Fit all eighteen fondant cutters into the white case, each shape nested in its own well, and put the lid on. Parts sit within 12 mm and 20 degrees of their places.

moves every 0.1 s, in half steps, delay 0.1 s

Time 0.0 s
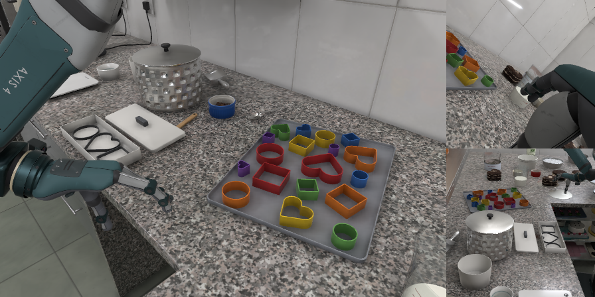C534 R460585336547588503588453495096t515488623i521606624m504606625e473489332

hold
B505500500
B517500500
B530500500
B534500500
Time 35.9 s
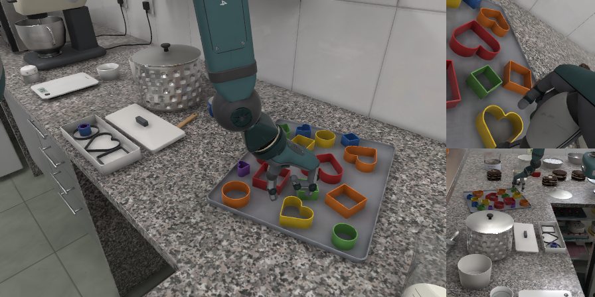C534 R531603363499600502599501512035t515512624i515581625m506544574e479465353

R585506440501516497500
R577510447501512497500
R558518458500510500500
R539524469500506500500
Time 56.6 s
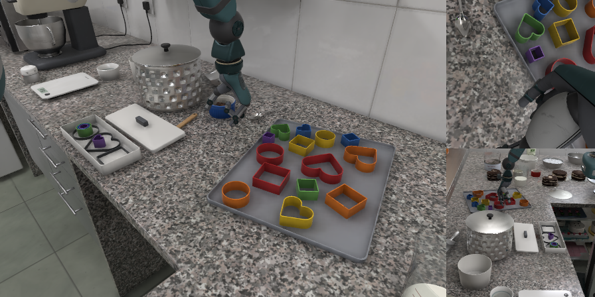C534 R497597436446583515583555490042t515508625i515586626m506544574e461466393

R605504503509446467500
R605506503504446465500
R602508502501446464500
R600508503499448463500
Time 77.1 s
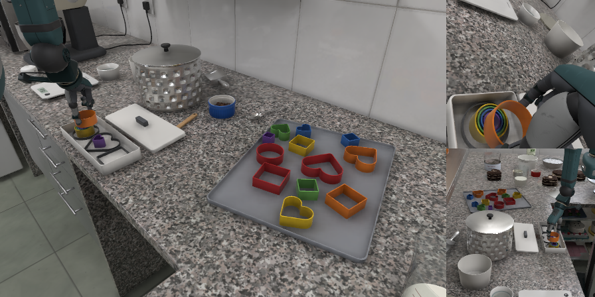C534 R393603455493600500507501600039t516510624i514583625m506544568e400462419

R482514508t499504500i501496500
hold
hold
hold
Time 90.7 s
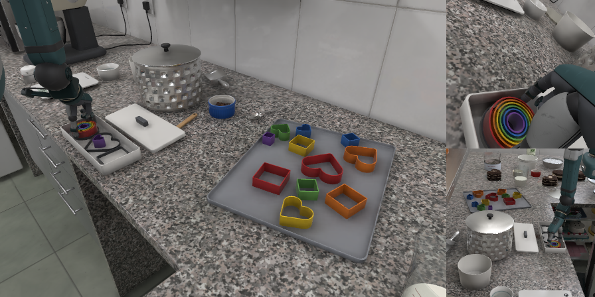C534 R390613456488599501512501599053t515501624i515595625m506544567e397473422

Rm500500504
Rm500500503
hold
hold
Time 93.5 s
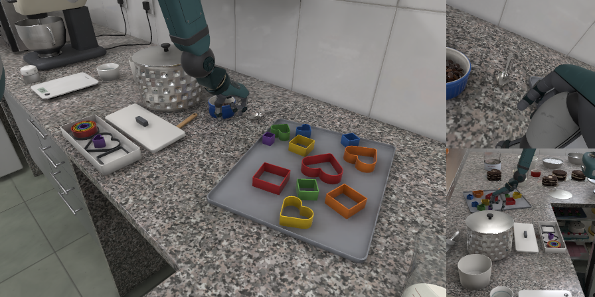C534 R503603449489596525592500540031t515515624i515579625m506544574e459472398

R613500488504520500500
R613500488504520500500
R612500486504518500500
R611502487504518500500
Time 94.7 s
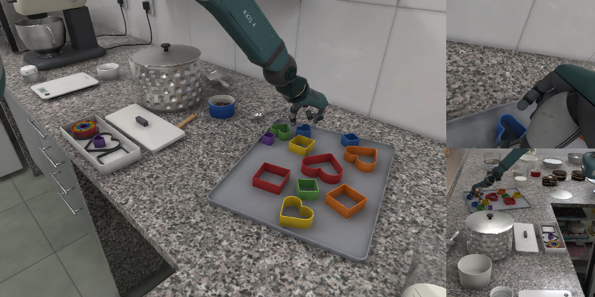C534 R553608445495594534599500513032t515515624i515579625m506544574e472500385

R500512500
R500524500t500501500i500499500
R500528500t500504500i500496500m500500498
R499524498t500501500i500499500m500500501
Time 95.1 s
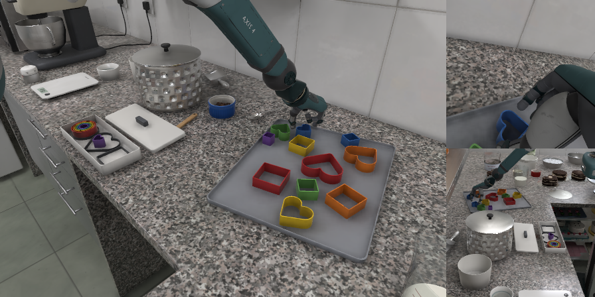C534 R553611445495594534599500513031t515515624i515579625m506544574e472502385

R499514498m500500501
R500506500m500500501
hold
Rt500505500i500495500
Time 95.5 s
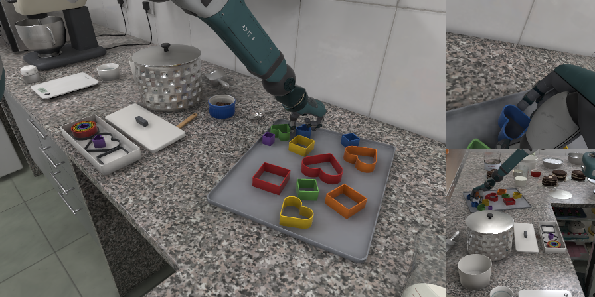C534 R553614445495594534599500513030t515516624i515578625m506544574e472506385

hold
Rt500505500i500495500
Rt500499500i501500500
Rt500503499i501496499m500500499
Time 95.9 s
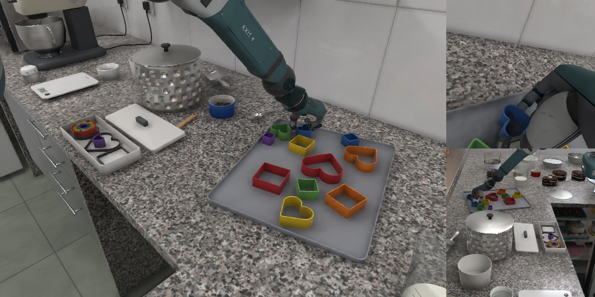C534 R553614445495594534599500513024t515520625i515574625m506544574e472506385

Rm500500497
hold
Rm500500497
Rm500500497
Rt501504500
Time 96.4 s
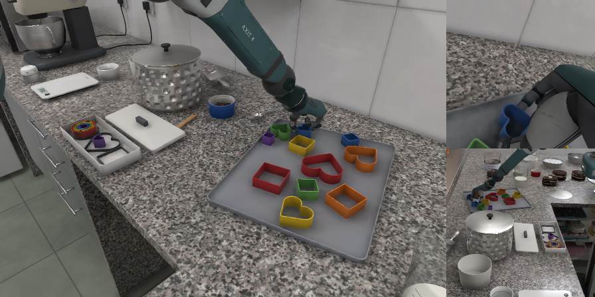C534 R553614445495594534599500513024t515520624i516573625m506544571e472506385

hold
R500500500497498499500
R503500501486484498500
R505500502473470495500
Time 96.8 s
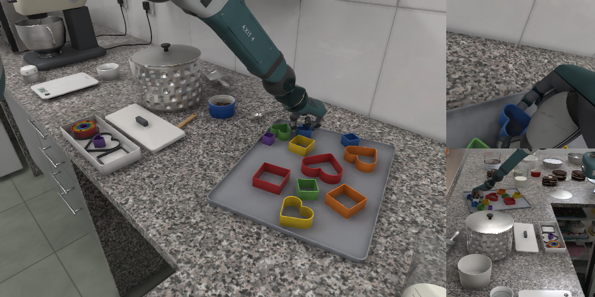C534 R553614445495594533599500515023t516520624i516574625m506544569e472506385

R506500504470462492500
R506500504469458490500
R505500502470458487500
R503500501473458484500
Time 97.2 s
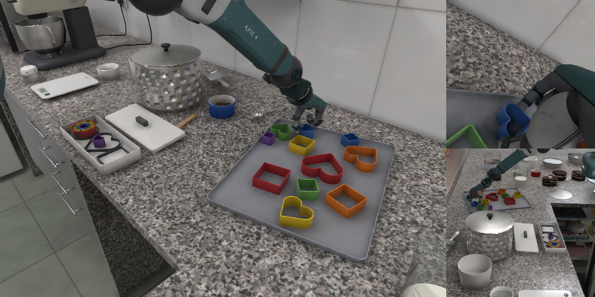C534 R554614445496599509591500542023t516520624i516574625m506544569e471511385

R503500501475456483500
R503500503474456481500
R503502501477458479500
R502502499482464480500
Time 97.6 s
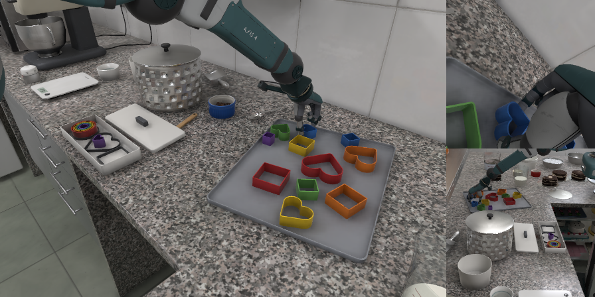C534 R555614444509599490573500569023t516520624i516574625m506544569e470514385

R502500499496494495500
R504494498512522512500
R504472498513524514500
R499444498506512508500
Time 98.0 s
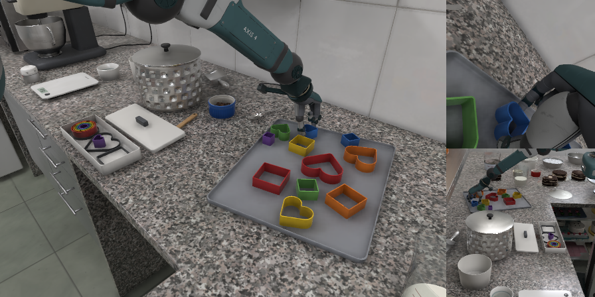C534 R556613444510599490573500569023t516520624i516574625m506544569e470514385

R486440498505514511500
R468450497507524521500
R444464497509532529500
R426474496510538533500
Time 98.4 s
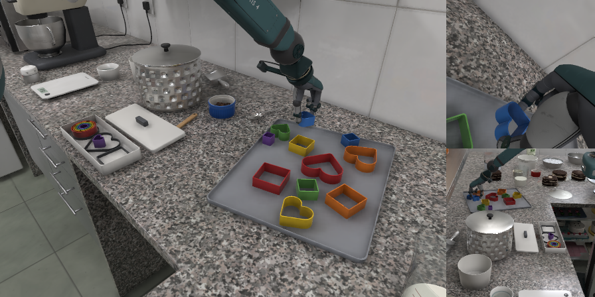C534 R551602444498600495581505558023t516520624i516574625m506544569e472498387

R414484495509542535500
R409490493508544536500
R407494494505546535500
R404496496503546536500
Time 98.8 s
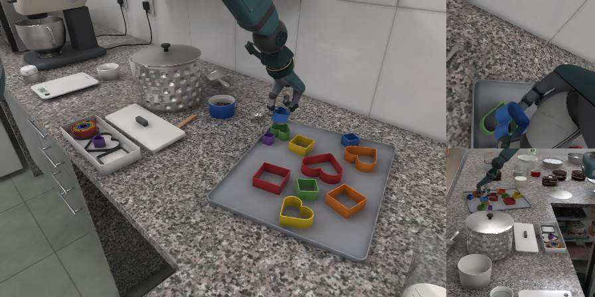C534 R532599443474596507592523533023t516520624i516574625m506544569e469482389

R401496495500548535500
R399496495497548532500
R399498495494548531500
R395500495492550530500
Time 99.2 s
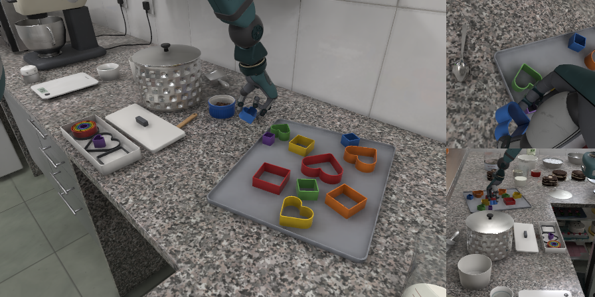C534 R510597442457588520590544500023t516520624i516574625m506544569e464472392

R392500494489550529500
R390500495486550526500
R388500496482548524500
R389500498479546521500
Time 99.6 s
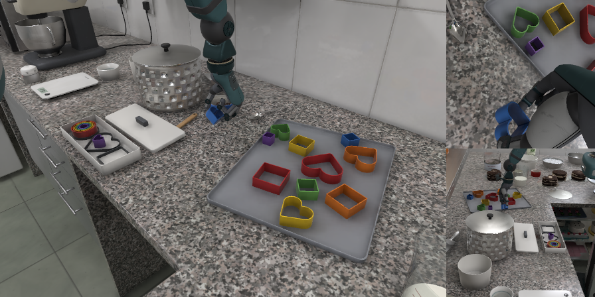C534 R488597441450581531573559466023t516520624i516574625m506544569e458465396

R387502499477544517500
R387502499474544514500
R387502499472542511500
R389504498469538505500
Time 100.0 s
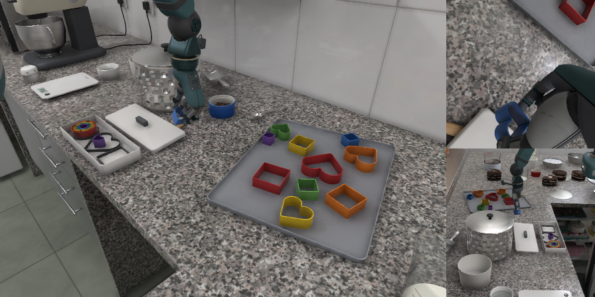C534 R464597441451581534550557435023t516520624i516574625m506544569e448461403

R387504499468534501500
R389504498466532498500
R390506500465530492500
R388506500466528487500
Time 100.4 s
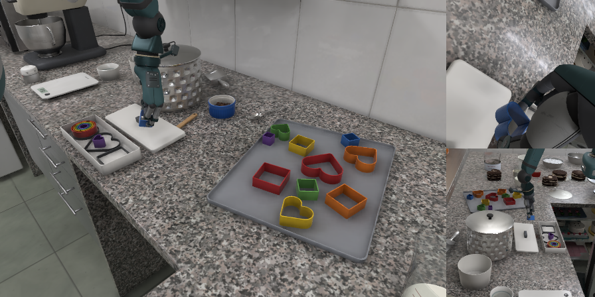C534 R440598441460588526531539413023t516520624i516574625m506544569e434461411

R391508501466524483500
R393510502467520480500
R409514502472516477500
R426518501477512479500
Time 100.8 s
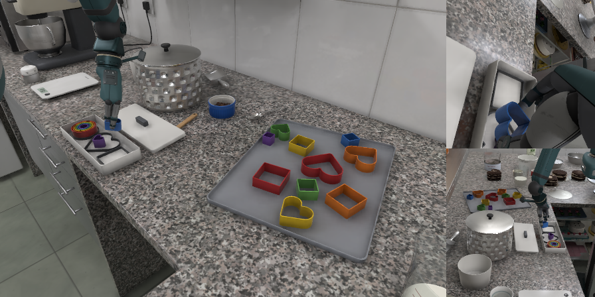C534 R417600441476597509518514403023t516520624i516574625m506544569e416467419

R447524500484510483500
R467526500487508486500
R485518500492506493500
R498508501
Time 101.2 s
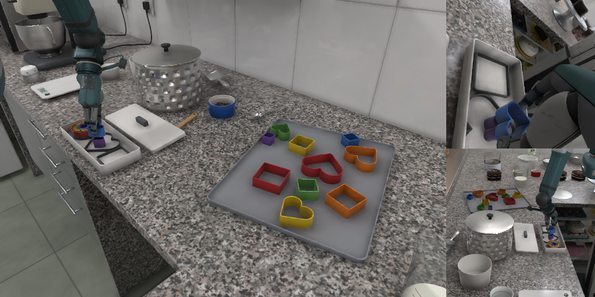C534 R406605440488599499512500401023t516520624i516574625m506544569e404475423

hold
hold
hold
hold
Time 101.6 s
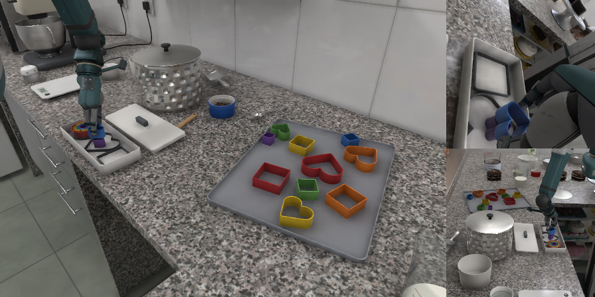C534 R407606440488599498511500401023t516520624i516574625m506544569e404477423

R504502500504492509500
R508504499507484515500
R506504499506488513500
R502502499
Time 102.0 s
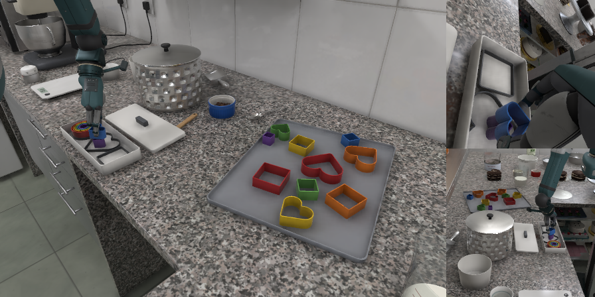C534 R407606440482598500518504402023t516520624i516574625m506544569e405476423

R500510500
R498520501500500500500
R497526499499502498500
R495526498501502497500
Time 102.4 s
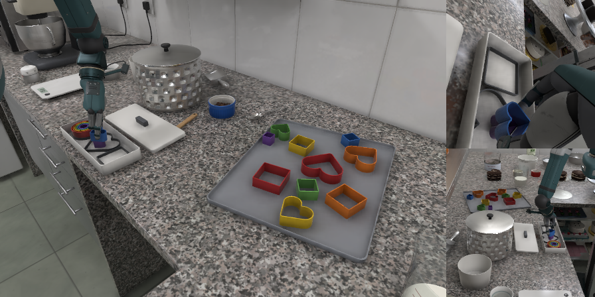C534 R407609440481598500519504402023t516520624i516574625m506544569e405478423

R495524498
R496522500
R497514499
R498506501500500500500
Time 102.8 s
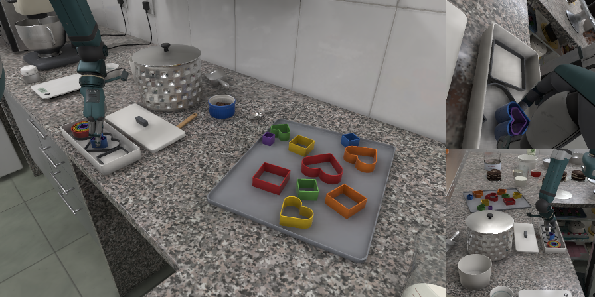C534 R406614440482598501519504402023t516520624i516573625m506544569e405483424

hold
hold
Rt500502499i500498500m500500499
Rt500501500i500499500m500500499
Rt500499500i500501500m500500501
Rt500497500i500503500m500500501
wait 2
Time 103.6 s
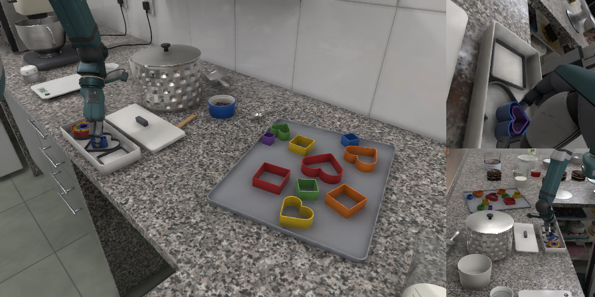C534 R406614440483598501519504402026t516518624i515576625m506544569e404483424

R500494500t500496500i500502500m500500502
R500470500i500502500m500500504
R505446498501498502500i500502500
R528444498510490513500m500500503
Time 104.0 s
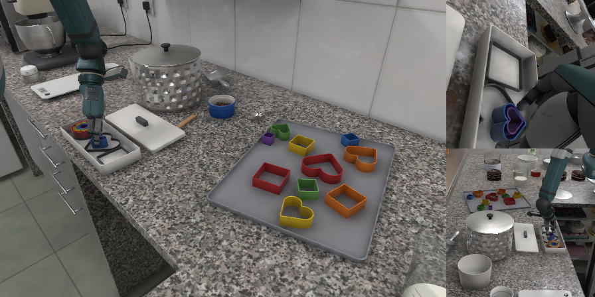C534 R406610440482598501519504402031t516514624i515578625m506543572e404481424

R556456499522480525500t500495500i500506500
R585468499531470530500t500493500i500508500
R601478500536464530500
R606484500538460525500
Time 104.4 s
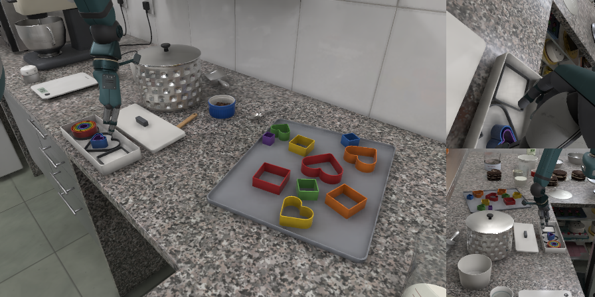C534 R419601441464592513532526409040t516509624i515585625m506543574e415467419

R604486501541456519500
R605488503543452511500
R604490506539448504500
R603492508537444499500
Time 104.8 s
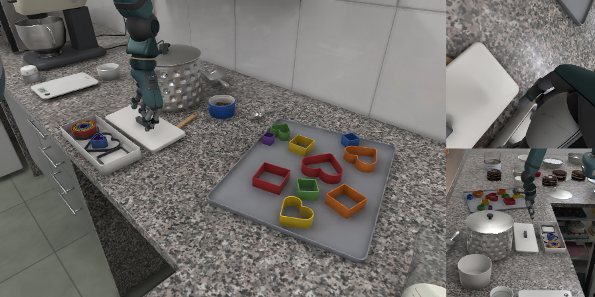C534 R442598441447581524554554435042t515507624i515586625m506543574e433460411

R603494508535442491500
R603494508533440485500
R601494509528438480500
R599496510524436476500
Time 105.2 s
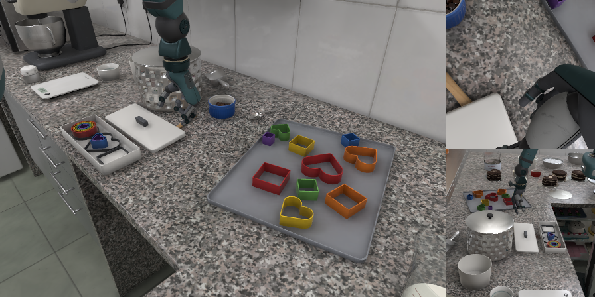C534 R464597442443580518577560478042t515507624i515586625m506543574e445459403

R597498511520436471500
R595500510515438469500
R591502507511438466500
R589504508508438464500
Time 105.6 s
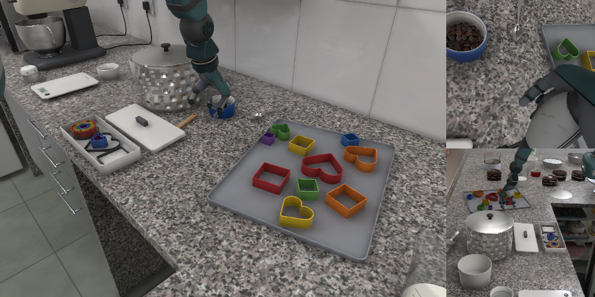C534 R484597443455589505587542524042t516507624i515586625m506543574e453461398

R587504507504440461500
R582506507501442458500
R581508505500444456500
R579510504495446456500
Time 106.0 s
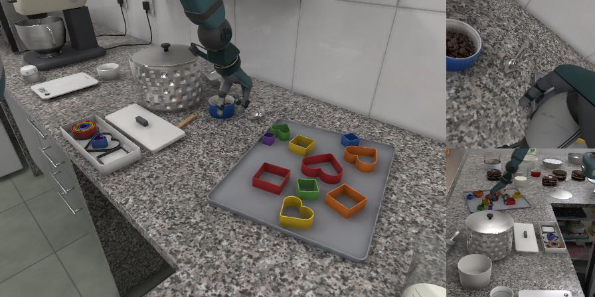C534 R504598445483598493577518562042t516507624i515586625m506543574e458466396

R579512504492446453500
R577514505488448450500
R576518503488450449500
R574522504486454449500
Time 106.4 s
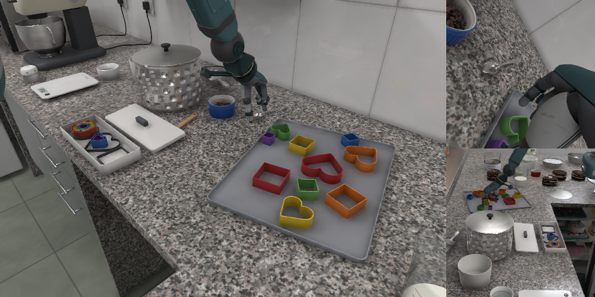C534 R522600445522597487550501586042t516507624i515586625m506543574e463473394

R567528502483458453500
R551536501485466458500
R533538500489474466500
R515526500493484479500
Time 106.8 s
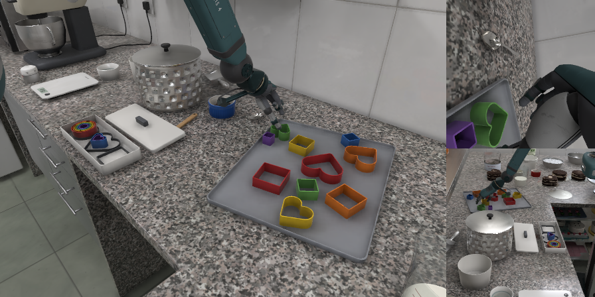C534 R536606446555583487525499597042t516507624i515586625m506543574e466485394

hold
hold
hold
hold
R501510502
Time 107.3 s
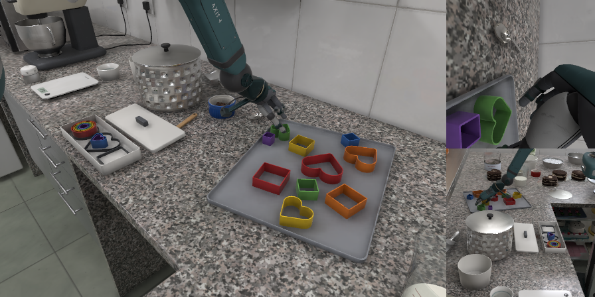C534 R537608446560579488520500598042t516507624i515586625m506543574e466490394

R501520502t500503500i500497500
R500526500t500506500i500494500m500500499
R500524500t500502500i500498500m500500501
R500516500t500501500m500500501
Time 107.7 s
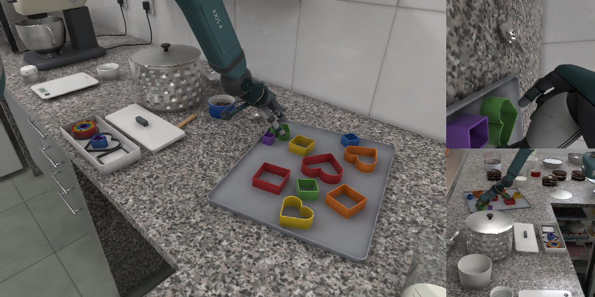C534 R537612446560579488520500598038t516510624i515583625m506543574e466493394

hold
hold
Rt500504500i500494500
hold
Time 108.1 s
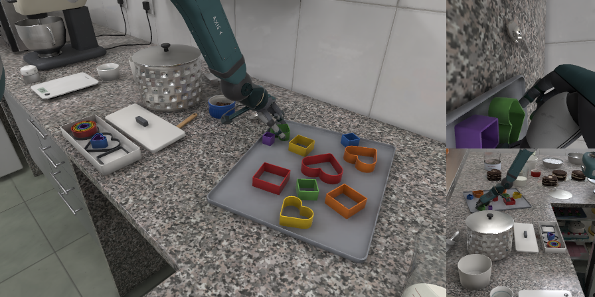C534 R537614446560579488520500598037t515511624i515583625m506543575e466495394

Rt500504500
Rt500499500i500499500
Rt500503500i500497500m500500498
Rm500500497
Rt500504500i500496500m500500497
Rt500504500m500500497
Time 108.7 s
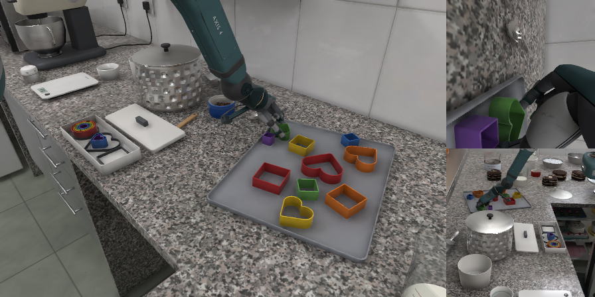C534 R537614446560579488520500598032t515514624i515578625m506544572e466495394

Rm500500497
Rt500505500i500496500m500500497
hold
R502500499502502504500
R508500499505514515500
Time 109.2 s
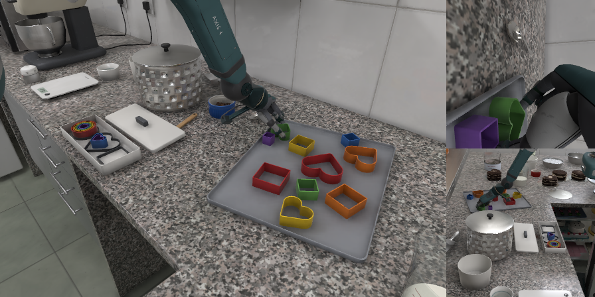C534 R537614446560579488520500598031t515514625i515578625m506544569e466495394

R514500496508526532500
R517498494510534537500
R517498494514538535500
R517500494517540532500
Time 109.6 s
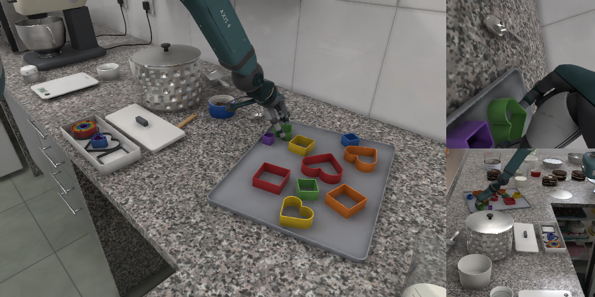C534 R539614445539591484539500592031t515515625i515578625m506544568e468495392

R516500493516540530500
R516500493517540527500
R516500493520542524500
R516500491521544521500
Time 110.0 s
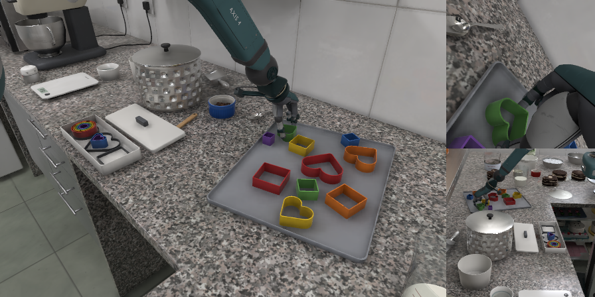C534 R542614444514598488564500577031t515515625i515578625m506544568e469497390

R515500489523544521500
R515500489524544518500
R513500490524544515500
R512502488526544514500
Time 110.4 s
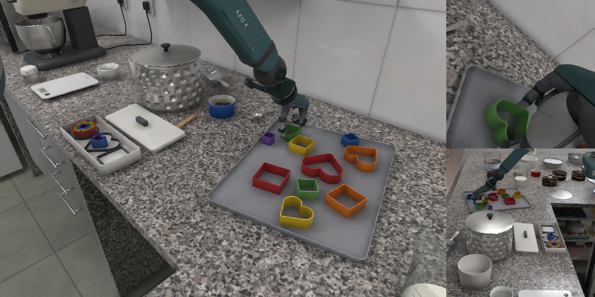C534 R544614443498600503585500552031t515515625i515578625m506544568e471499388

R512502488527542512500
R512502488530542508500
R510502489527536507500
R506502493505508502500
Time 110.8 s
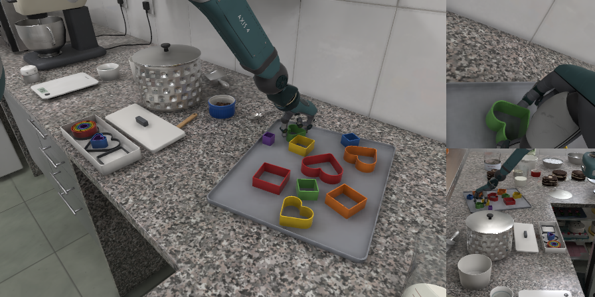C534 R546614441494596526597500523031t515515625i515578625m506544568e472499386

R503498501483480497500
R502484504482478495500
R501474502
R500478500
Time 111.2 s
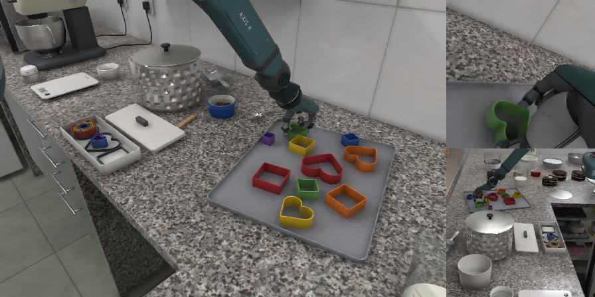C534 R547612441494598519595500530031t515515625i515578625m506544568e472498386

hold
hold
hold
R500484500
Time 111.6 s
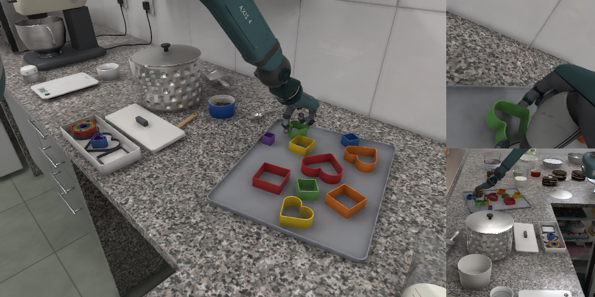C534 R547610441494598519595500531031t515515625i515578625m506544568e472496386

R496470500498496501500
R484458503487484501500
R465458505477470502500
R442462507468456501500
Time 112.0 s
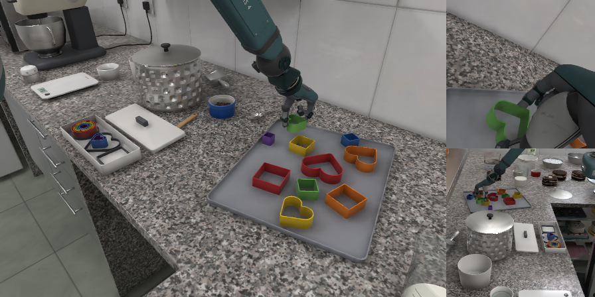C534 R544604441493599513593502538031t515515625i515578625m506544568e472490386

R421472510464446503500
R410480510462440504500
R406488510462436504500
R405490508465434505500
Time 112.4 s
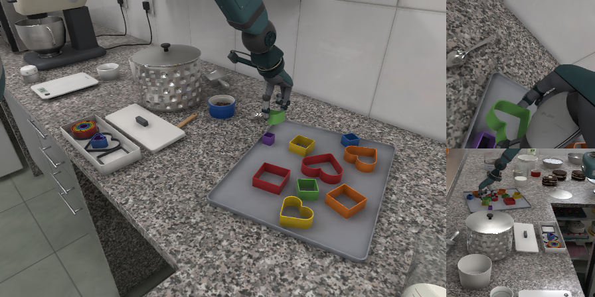C534 R528598441492598484571517568031t515515625i515578625m506544568e467478390

R405492508468432506500
R402494507468432506500
R404496506470432507500
R404496506473430508500
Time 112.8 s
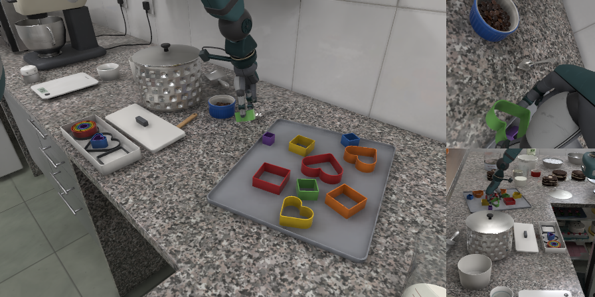C534 R509597442504592460531537588031t515515625i515578625m506544568e461471395

R405498504473430508500
R405498504476430509500
R406498501476430511500
R408498500476430511500t499503500
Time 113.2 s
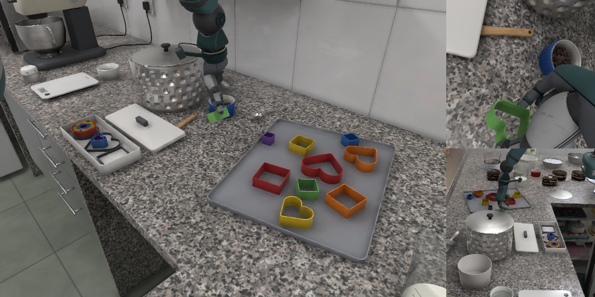C534 R490596442523584451484553583031t515515625i515578625m506544568e453467401

R410500499479430512500
R409502498480428514500
R411502497480430514500
R412502496481430515500
